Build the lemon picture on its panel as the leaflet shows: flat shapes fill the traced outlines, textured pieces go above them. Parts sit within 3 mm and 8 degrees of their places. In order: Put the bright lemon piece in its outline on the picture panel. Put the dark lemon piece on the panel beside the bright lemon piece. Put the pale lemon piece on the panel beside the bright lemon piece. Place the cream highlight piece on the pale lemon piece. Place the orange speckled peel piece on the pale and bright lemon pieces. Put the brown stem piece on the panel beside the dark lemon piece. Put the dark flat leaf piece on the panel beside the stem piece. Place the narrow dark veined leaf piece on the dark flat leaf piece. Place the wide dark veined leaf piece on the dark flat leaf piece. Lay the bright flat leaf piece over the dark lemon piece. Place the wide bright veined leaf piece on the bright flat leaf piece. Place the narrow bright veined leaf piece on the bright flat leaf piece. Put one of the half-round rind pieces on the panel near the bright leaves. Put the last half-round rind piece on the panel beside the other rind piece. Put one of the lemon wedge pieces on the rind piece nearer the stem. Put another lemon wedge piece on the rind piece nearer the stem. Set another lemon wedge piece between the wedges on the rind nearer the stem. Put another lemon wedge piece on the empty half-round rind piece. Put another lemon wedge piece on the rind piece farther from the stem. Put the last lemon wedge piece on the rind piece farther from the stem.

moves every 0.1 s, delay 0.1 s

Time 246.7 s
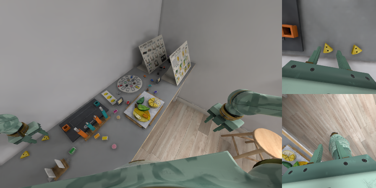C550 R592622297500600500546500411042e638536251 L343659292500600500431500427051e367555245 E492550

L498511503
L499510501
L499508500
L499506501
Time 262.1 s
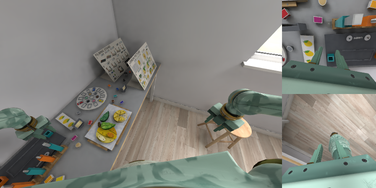C550 R591622297500600500546500411042e637536250 L365645293500600500440500420042e363546236 E492550

B486517513
L499500498 B482521517
B479525520
B476528523
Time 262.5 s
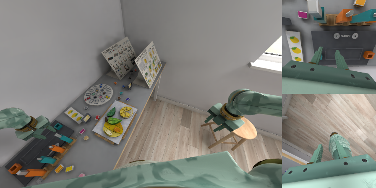C550 R592622297500600500546500411042e638536250 L365645293500600500440500420042e364546236 E492550

B473531525
B471533527
B470535529
B469536530
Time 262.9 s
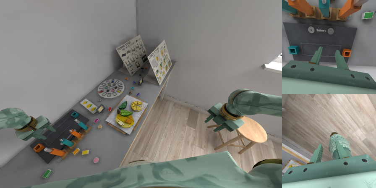C550 R592622297500600500546500411042e640536251 L365645293500600500440500420042e366546240 E492550

B470535529
B470535529
B471534528
B473531526
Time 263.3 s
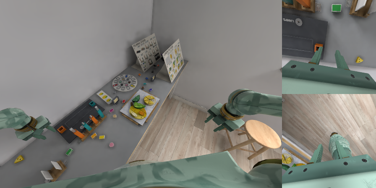C550 R592622297500600500546500411042e638536251 L365645293500600500440500420042e364546236 E492550

B475529523
B478526521
B481522518
B485518515
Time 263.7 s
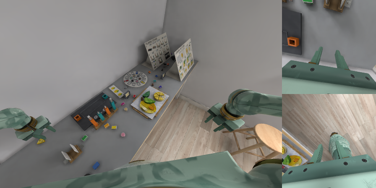C550 R592621297500600500546500411042e639536251 L365645294500600500440500420042e365546239 E492550

B489513510
B493508506
hold
hold
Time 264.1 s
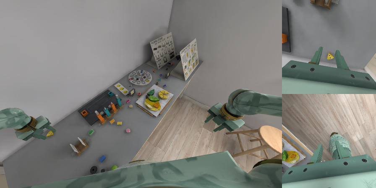C550 R592621297500600500546500411042e638536251 L365645294500600500440500420042e364546237 E492550

L499500501500500500509
L491501503
L480504505500501500500
L469508508
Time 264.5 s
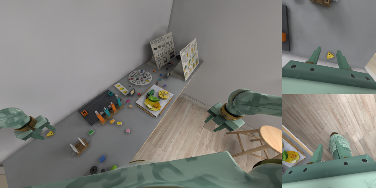C550 R592622297500600500546500411042e638536251 L363646294500600500440500420051e364547237 E492550

L462511509
L468511508
L478509505
L489507502
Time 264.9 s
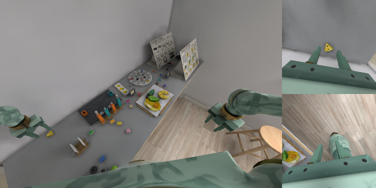C550 R592622297500600500546500411042e638536250 L349650298501600500439500421051e366550243 E492550

L496506501
L500505500
L501503500
hold
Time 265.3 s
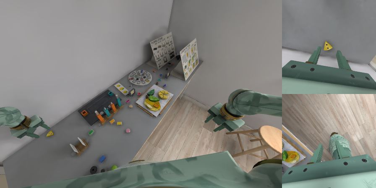C550 R592622297500600500546500411042e638536251 L347653298500600500439500421051e367553245 E492550

hold
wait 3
L499500499
hold
hold
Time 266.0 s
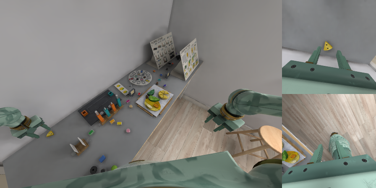C550 R592622297500600500546500411042e638536251 L347653298500600500439500421051e367553245 E492550

hold
L499506501
L498514502
L498520503
L498521502
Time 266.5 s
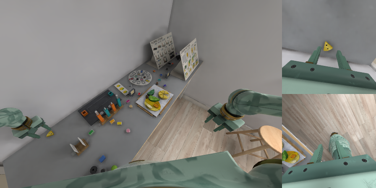C550 R592622297500600500546500411042e638536251 L347656298500600500439500421051e368555247 E492550

L498519501
L499515501
L500510500
L500505500
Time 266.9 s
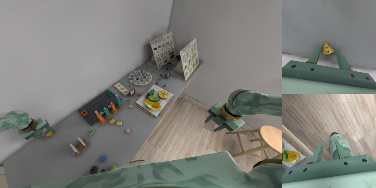C550 R592622297500600500546500411042e638536251 L346664299500600500439500421051e371561251 E492550

L500502500
hold
hold
hold
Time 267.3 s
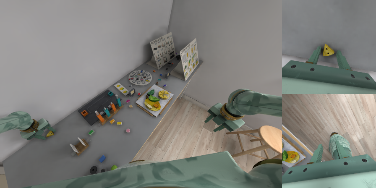C550 R592622297500600500546500411042e638536251 L346665299500600500439500421051e372562252 E492550

hold
L500499499500500500470
hold
hold
hold
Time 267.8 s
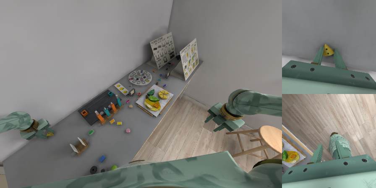C550 R592622297500600500546500411042e638536251 L346665299500600500439500421034e372562252 E492550

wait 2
L500497500
L500491500
L500484499
L502477499e491482492
L505466498499502500500e489473486
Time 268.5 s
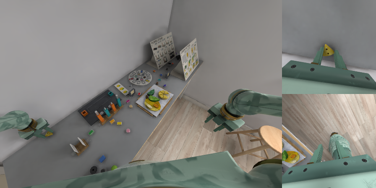C550 R592622297500600500546500411042e638536251 L346662299500600500439500421034e370559250 E492550

L509452496499505500500
L517445493500511499500
L527447491500520499500
L537460489499528499500
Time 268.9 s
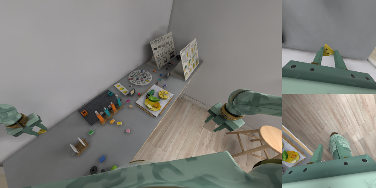C550 R592621297500600500546500411042e638536250 L350643297499600501433500426034e365547240 E492550

L546477489499534499500
L552490490499538499500
L555496491499539499500
L557499494499539499500
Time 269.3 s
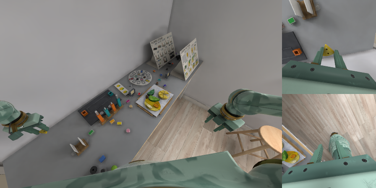C550 R592621297500600500546500411042e638536251 L369632293500600500407500464034e363543230 E492550

L558500497500539499500
L559500499500539499500e503501522
L559500502500539500500e506501532
L560499506500539500500
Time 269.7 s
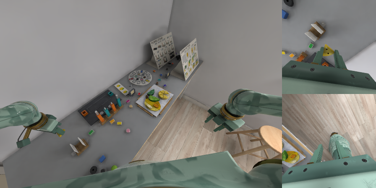C550 R592622297500600500546500411042e638536251 L396632292500600500404500528034e364544239 E492550

L560500508499538499500
L559500511499538499500
L558500514500538499500
L559500518500538499500e530504554
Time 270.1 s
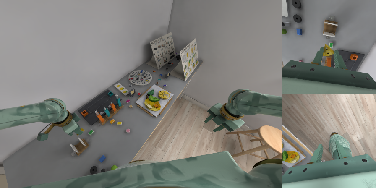C550 R592622297500600500546500411042e638536251 L422632296499600499435500576034e372547259 E492550

L558500521500538499500
L556500525500538499500
L555500527500538499500
L553502531501537499500
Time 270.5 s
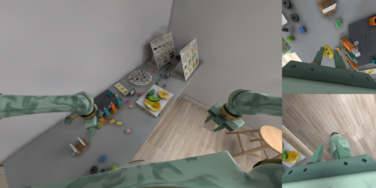C550 R592622297500600500546500411042e638536251 L443632304500600499479501598034e384549276 E492550

L551504534501537499500
L549507537501537499500
L546510540501536499500
L539515540501532499500
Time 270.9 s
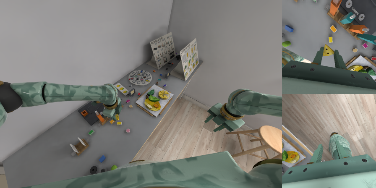C550 R592622297500600500546500411042e638536251 L468635320500600499540501592034e410555293 E492550

L532520536501528499500
L523520528501521500500
L514515519502513500500
L506510511502506499500
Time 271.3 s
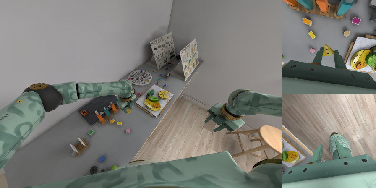C550 R591622297500600500546500411042e638536250 L480642334499600499571502570034e426563296 E492550

L500504505501502499500
L498501501
hold
hold
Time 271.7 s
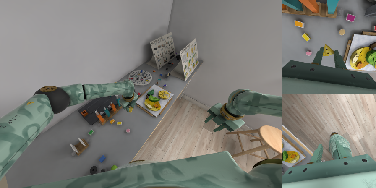C550 R592622297500600500546500411042e638536251 L481644336500600500574500568034e427564296 E492550

hold
hold
L499500500
hold
L499500500
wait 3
B502495500
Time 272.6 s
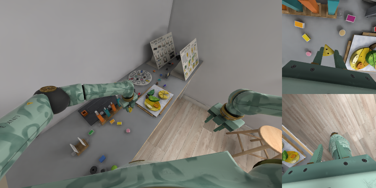C550 R592622297500600500546500411042e638536251 L481644336500600500573500568034e427564296 E492550

B506486499
B511476499
B515466498
B519457497
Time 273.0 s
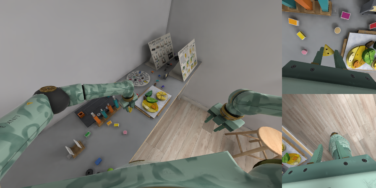C550 R592621297501600500546500411042e638536251 L481644336500600500573500568034e427564296 E492550

B522450496
B524444496
B526440496
B527438496
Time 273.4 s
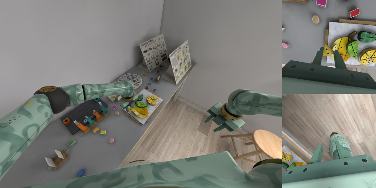C550 R592622297500600500546500411042e638536251 L481644336500600500573500568034e427564296 E492550

B528437496
B527439496
B525442496
B523448497
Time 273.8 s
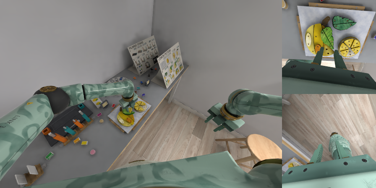C550 R591622297500600500546500411042e637536250 L481644336500600500573500568034e427564295 E492550

B520454497
B516463497
B512472498
B508482499
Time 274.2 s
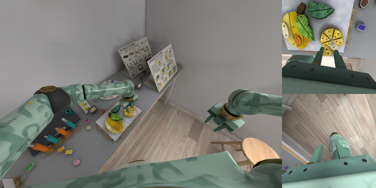C550 R591622297500600500546500411042e637536250 L480644336500600500573500568034e426564295 E492550

hold
hold
hold
hold
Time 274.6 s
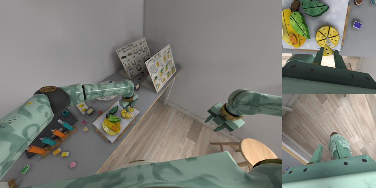C550 R592621297500600500546500411042e638536251 L481644336500600500573500568034e427564296 E492550

hold
L502510501
L502519501
L502521501
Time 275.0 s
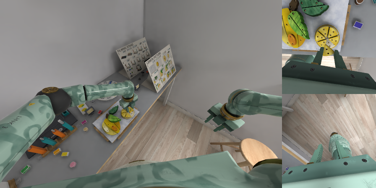C550 R592622297500600500546500411042e638536251 L481649336500600499573500568034e429567295 E492550

L502517502
L501512501
L500508500
L500504500
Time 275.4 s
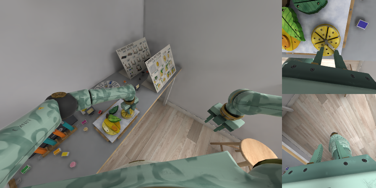C550 R592622297500600500546500411042e638536251 L482654337500600500573500568034e432570294 E492550

L500502500
L500501500
hold
hold
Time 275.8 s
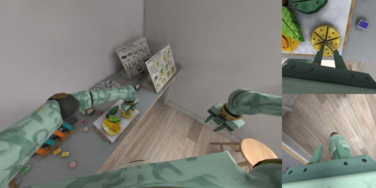C550 R592622297500600500546500411042e638536251 L482655337500600500573500568034e432571294 E492550

hold
hold
hold
L501499500
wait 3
L500502501
L500503502500499500500
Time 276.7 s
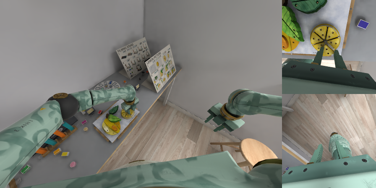C550 R592622297500600500546500411042e638536251 L482655337500600500573500568034e433571294 E492550

L501504501
L500503501
L500503500
L501503499
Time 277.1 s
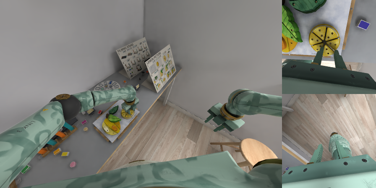C550 R592622297500600500546500411042e638536251 L482657338500600500573500569034e434572294 E492550

hold
L500501499
L500501499
hold
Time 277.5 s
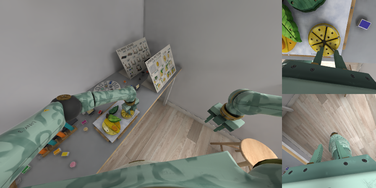C550 R592622297500600500546500411042e638536251 L482658337500600500573500569034e435572293 E492550

hold
L500500500
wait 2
L500498499
L500497500
L499497501
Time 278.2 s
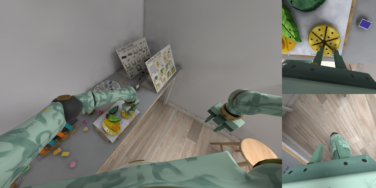C550 R592622297500600500546500411042e638536251 L482658337500600500573500568034e435572293 E492550

L498499501
hold
L500502499
hold
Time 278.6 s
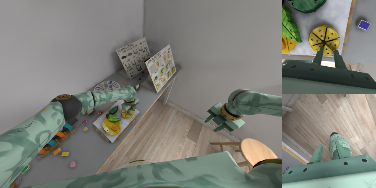C550 R592622297500600500546500411042e638536251 L482657338500600500573500569034e434572293 E492550

L501502499
hold
L500501499
hold
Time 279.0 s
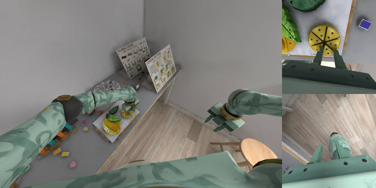C550 R592622297500600500546500411042e638536251 L482658337500600500573500569034e435573293 E492550

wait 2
L500498500
L500496500
L499496501
L498498501
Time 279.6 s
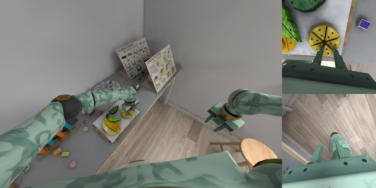C550 R592622297500600500546500411042e638536251 L482657338500600500573500568034e434572293 E492550

L498501500
L499502499
L500502499
L501501499
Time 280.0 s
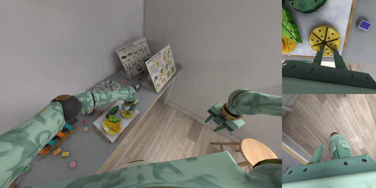C550 R592622297500600500546500411042e638536251 L482658338500600500573500569034e434573293 E492550

L501501499
hold
hold
L500500500
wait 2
L500500500500500500510
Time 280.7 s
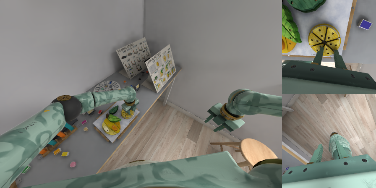C550 R592622297500600500546500411042e638536251 L482658337500600500573500569034e435573293 E492550

L500500500500500500508
hold
hold
L500499499
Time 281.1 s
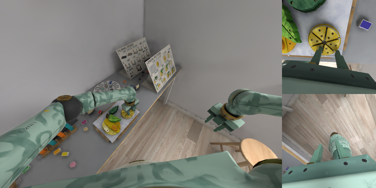C550 R592622297500600500546500411042e638536251 L482658337500600500573500569042e435573293 E492550

hold
L500496500
L500491500
L498486498
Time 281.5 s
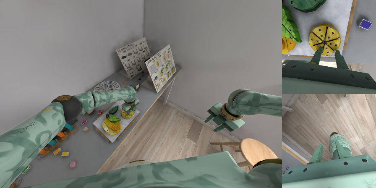C550 R592622297500600500546500411042e638536251 L482657337500600500573500568042e434572293 E492550

L494482495
L488475490
L481468484e465475502
L475464479
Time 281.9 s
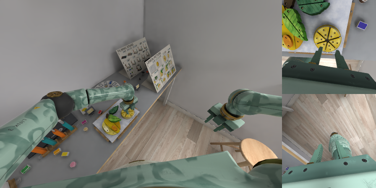C550 R592622297500600500546500411042e638536251 L479648334500600500573500569042e423565294 E492550

L471465474
L470469473
L472474475
L478481480
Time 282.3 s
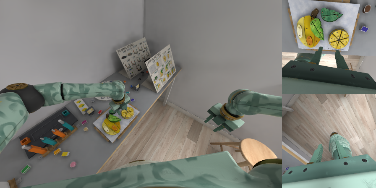C550 R592622297500600500546500411042e638536251 L469636325500600501573499568042e409557292 E492550

L484487485
L491493491
L496497496
hold
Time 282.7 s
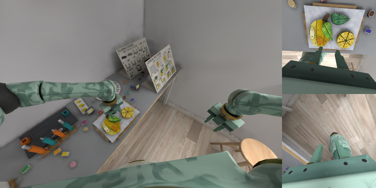C550 R592622297500600500546500411042e638536251 L461629319500600500573500568042e400552288 E492550

hold
hold
L500500500
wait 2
L494497496500500500540
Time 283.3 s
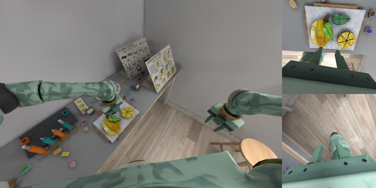C550 R592622297500600500546500411042e638536251 L461629319500600500573500568042e400552289 E492550

L486493491500500500540
L475488485500500500540
L467485481500500500528
L467485480
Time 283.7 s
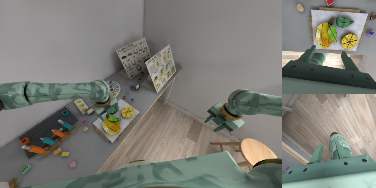C550 R592622297500600500546500411042e638536251 L452625313500600500573500568109e391549282 E492550

L471487482
L479491487
L487494492
L494497496
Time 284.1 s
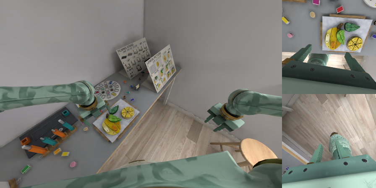C550 R592622297500600500546500411042e638536251 L443621308500600501573499568109e383546275 E492550

hold
hold
hold
hold
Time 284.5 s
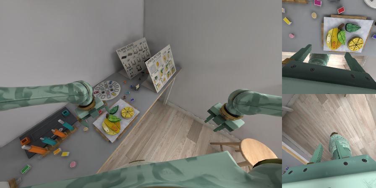C550 R592622297500600500546500411042e638536251 L442621307500600500573500568109e382546274 E492550

hold
hold
hold
hold
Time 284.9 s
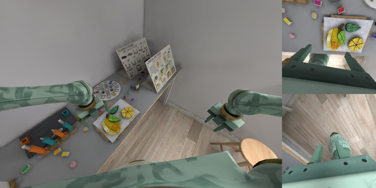C550 R592622297500600500546500411042e638536251 L442621307500600500573500568109e382546274 E492550

done
